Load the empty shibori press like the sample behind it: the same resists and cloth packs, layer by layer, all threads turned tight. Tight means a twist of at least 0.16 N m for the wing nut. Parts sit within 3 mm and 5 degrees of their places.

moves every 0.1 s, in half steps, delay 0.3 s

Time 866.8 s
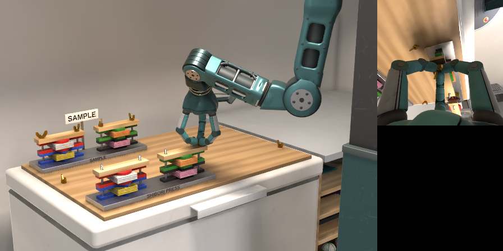C516 R507624648496600503485502401009t500484637i509505637m490506637e569583616

Rt500498500i501501500m499501500
R500494500499500498500t500498500i502501500m498501500
R500480500497500495500t500497500i503502500m498501500
R498470500495490495500t500494500i508505500m493504499
R499478498497454495500t500489500i513507500m489506499
R502490492499420498500t500490501i512507500m489506500
R506496485500404500500t500495500
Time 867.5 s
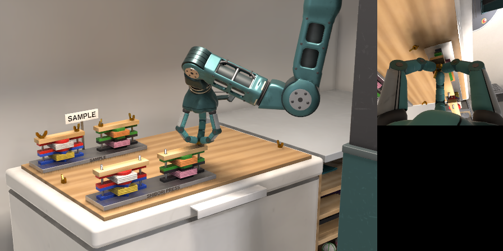C516 R507622647498600502485501401014t500481637i511506637m487507637e568583616

R506496477500402502500m496502500
R507498469500402500500i502501500
R507506471500414500500
R504522482500450502500
R500530500500490502500
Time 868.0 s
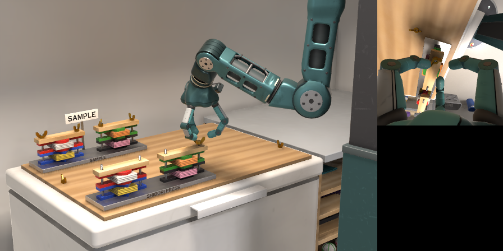C516 R508618644500600500549500413040t500471637i524514637m476514637e576584615

R495522521500526500500
R495508532500550500500
R501500529500560500500
R510500519500562500500
R515500506502562500500t500499500
